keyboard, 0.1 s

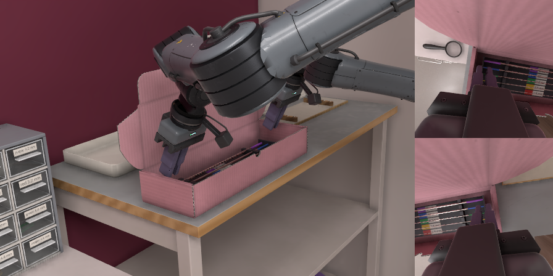R 145 388 1304, -33 90 27, 63 0 77, 10. L -98 386 1006, -33 90 28, 64 0 77, 10. Base. Camera 464, -2 31 95, 100 5 0

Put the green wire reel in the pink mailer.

R> z40 L> a1 z16
